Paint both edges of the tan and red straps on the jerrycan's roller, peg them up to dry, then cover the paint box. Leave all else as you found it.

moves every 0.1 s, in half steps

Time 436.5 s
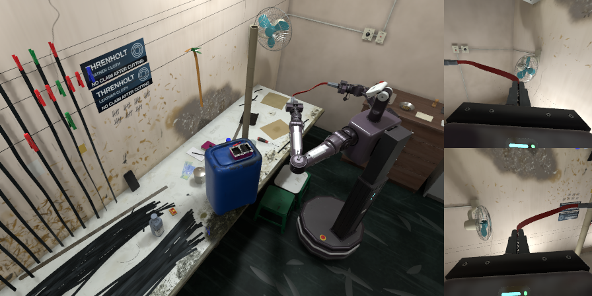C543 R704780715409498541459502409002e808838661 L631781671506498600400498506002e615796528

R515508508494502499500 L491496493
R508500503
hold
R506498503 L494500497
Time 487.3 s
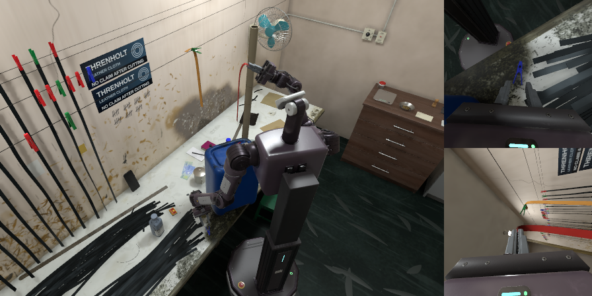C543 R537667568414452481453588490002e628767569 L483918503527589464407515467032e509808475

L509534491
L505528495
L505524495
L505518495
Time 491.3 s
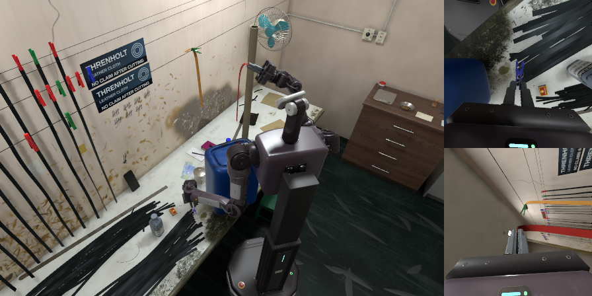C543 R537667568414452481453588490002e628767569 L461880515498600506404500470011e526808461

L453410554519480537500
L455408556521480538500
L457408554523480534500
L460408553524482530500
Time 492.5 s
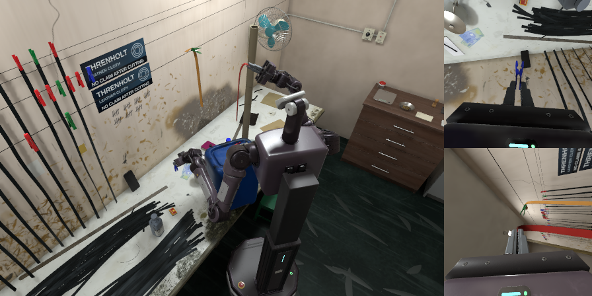C543 R537667568414452481453588490002e628767569 L435819550439570537435483426010e504800448

L490470513512494502500
L498492502
hold
L502500498
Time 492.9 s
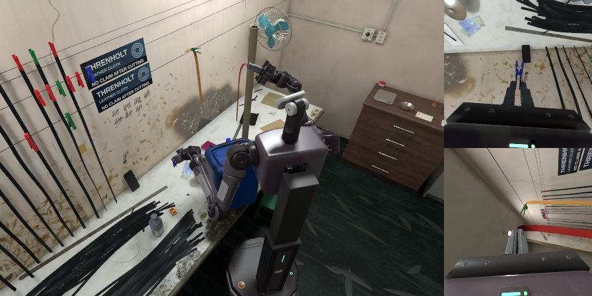C543 R537667568414452481453588490002e628767569 L434815552438568539437487424010e503801450

hold
hold
hold
hold
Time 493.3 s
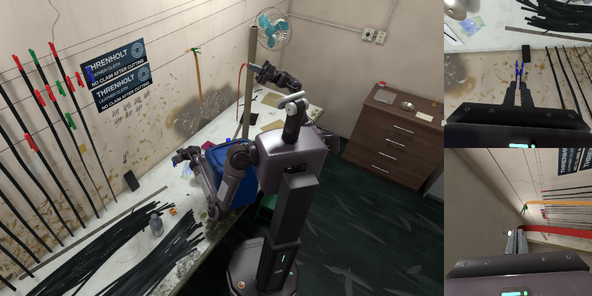C543 R537667568414452481453588490002e628767569 L434815552438568539437486424010e503801450

hold
L503500496
hold
hold
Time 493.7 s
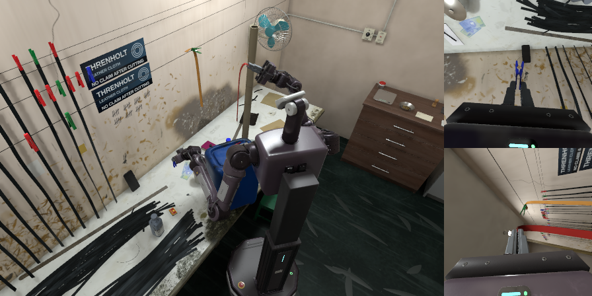C543 R537667568414452481453588490002e628767569 L434814552438568539437486424010e503801450

hold
hold
hold
hold
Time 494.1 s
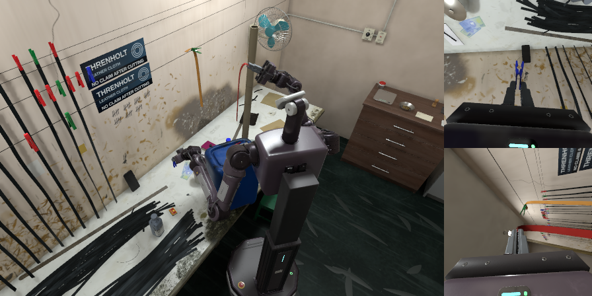C543 R537667568414452481453588490002e628767569 L434814552438568539437486424010e503801450

hold
hold
hold
B497504505
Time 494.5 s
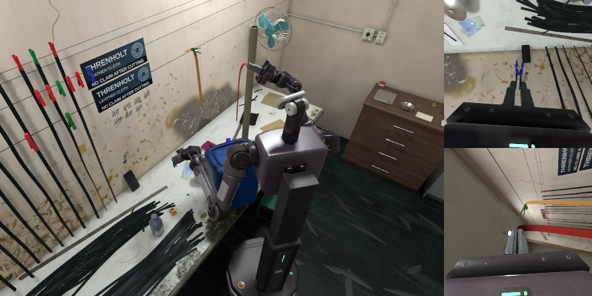C543 R537667568414452481453588490002e628767569 L434814552438568539437486424010e503801450

B491511514
L501502496 B484519524
B477526534
B472533542
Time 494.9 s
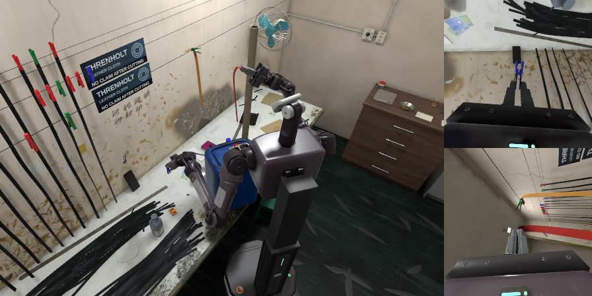C543 R526667557416452475454588487002e616767564 L424814534435568535442486419010e499801436

B467538549
B463542555
B459545560
B457547564
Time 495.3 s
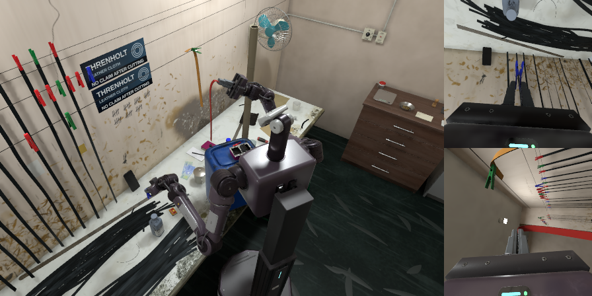C543 R498667526421452461457588479002e586767548 L402815486430568523457486411010e493801402

B455549566
B455549566
B456548564
B458546562
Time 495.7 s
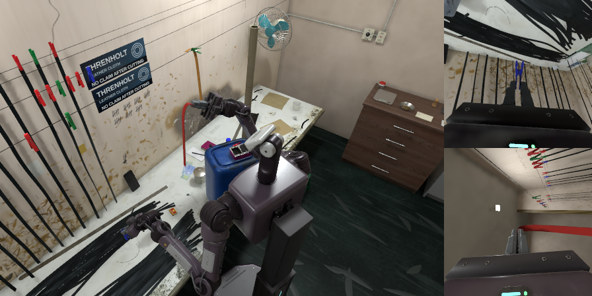C543 R473667481431452446462588471002e555767522 L387815423427568509476487404010e493801360

B462543558
B466539552
B470534545
B476528537
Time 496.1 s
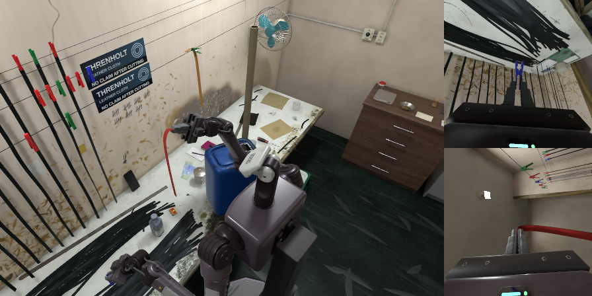C543 R460667443440452436467588465002e534767497 L384815371427568497491487401010e499801327

B482522528
B488514519
B494507509
hold
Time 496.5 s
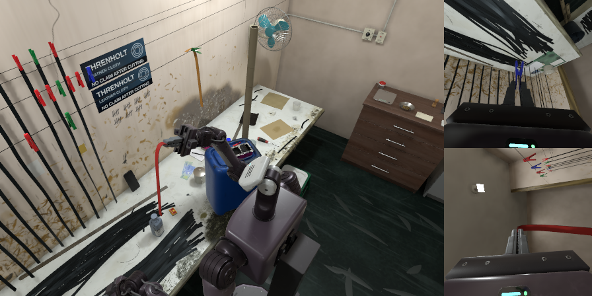C543 R457667428445452432469588463002e527767487 L386815352427568493498487401010e503801315

hold
hold
hold
hold
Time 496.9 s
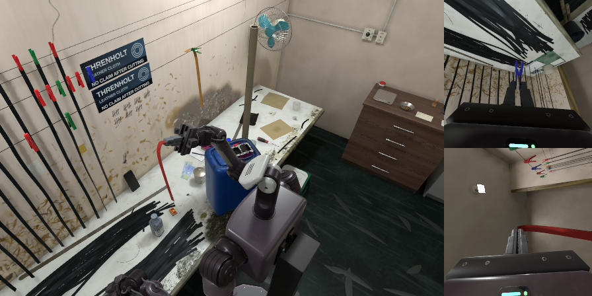C543 R457667429444452432469588463002e527767487 L386815353427568492498486401010e503801315

hold
hold
hold
hold
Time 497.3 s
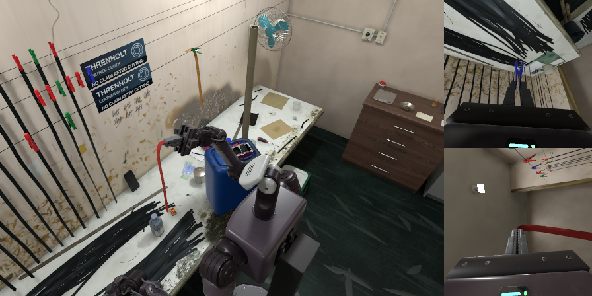C543 R457667429445452432469588463002e527767487 L386815353427568492498486401010e503801315

hold
hold
hold
hold
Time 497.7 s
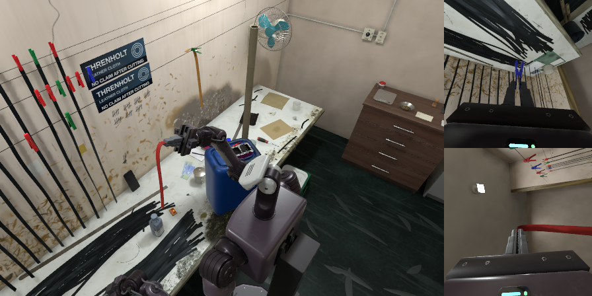C543 R457667429445452432469588463002e527767487 L386815352427568492498486401010e503801315

hold
hold
hold
hold
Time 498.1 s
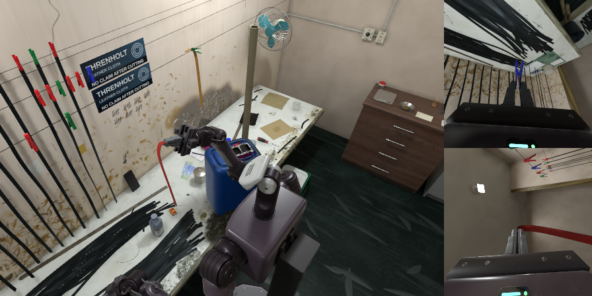C543 R457667429445452432469588463002e527767487 L386815352427568492498486401010e503801315

hold
hold
hold
hold
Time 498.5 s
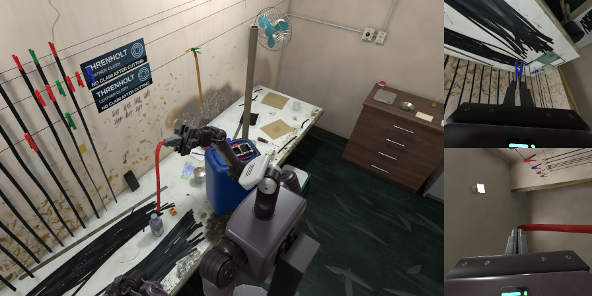C543 R457667429445452432469588463002e527767487 L386815352427568492498486401010e503801315

hold
hold
hold
hold
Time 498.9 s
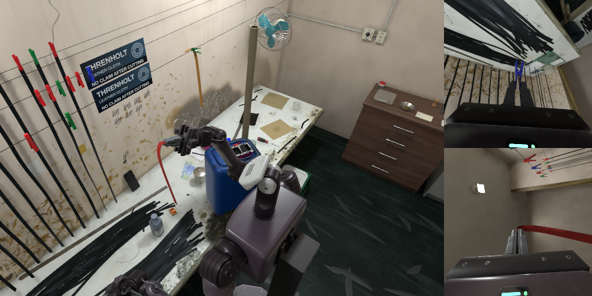C543 R457667429445452432469588463002e527767487 L386815352427568492498486401010e503801315

hold
hold
hold
hold
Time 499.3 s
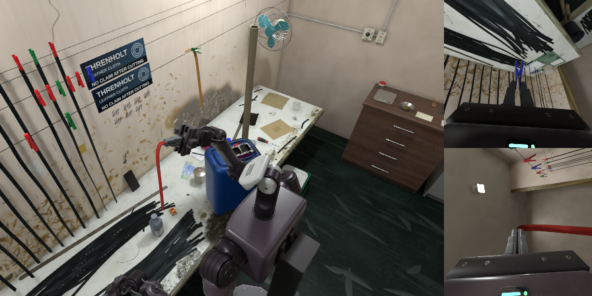C543 R457667429445452432469588463002e527767487 L386815352427568492498486401010e503801315

hold
hold
hold
hold
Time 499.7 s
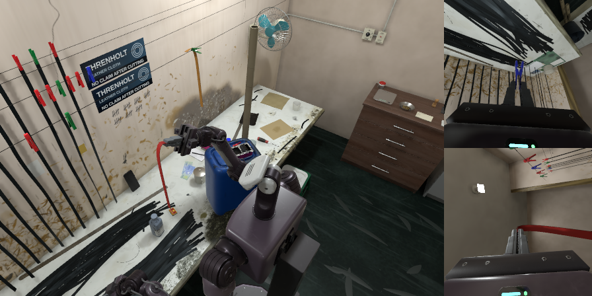C543 R457667429445452432469588463002e527767487 L386815352427568492498486401010e503801315

hold
hold
hold
hold
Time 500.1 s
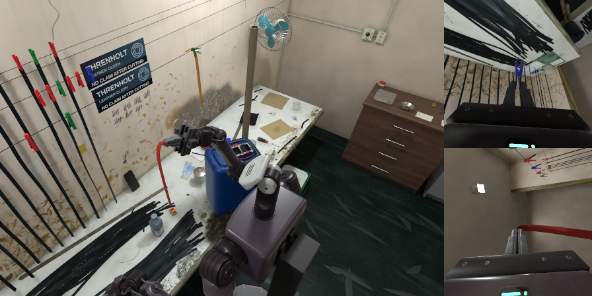C543 R457667429445452432469588463002e527767487 L386815352427568492498486401010e503801315

hold
hold
hold
hold
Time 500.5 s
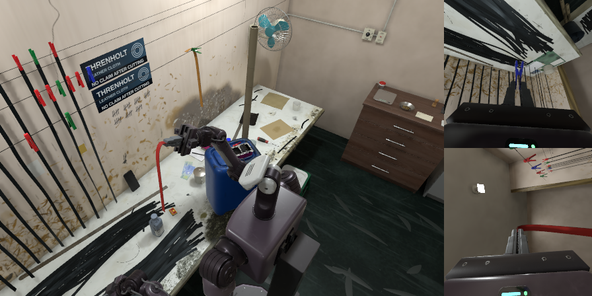C543 R457667429445452432469588463002e527767487 L386815352427568492498486401010e503801315

hold
hold
hold
hold
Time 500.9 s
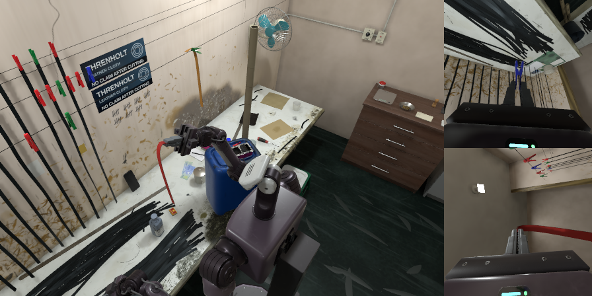C543 R457667429445452432469588463002e527767487 L386815352427568492498486401010e503801315

hold
hold
hold
hold
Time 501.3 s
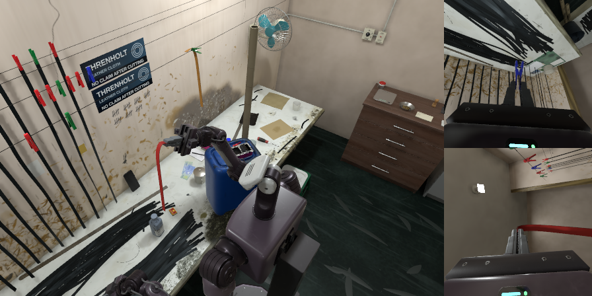C543 R457667429445452432469588463002e527767487 L386815352427568492498486401010e503801315

hold
hold
hold
hold
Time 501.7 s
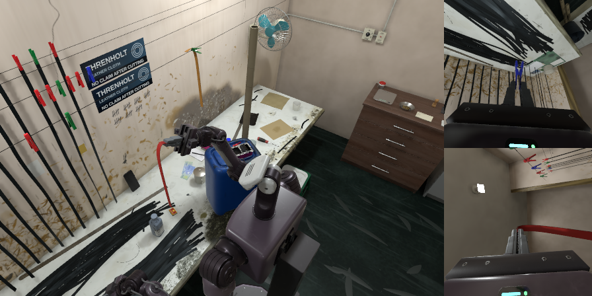C543 R457667429445452432469588463002e527767487 L386815352427568492498486401010e503801315

hold
hold
hold
hold
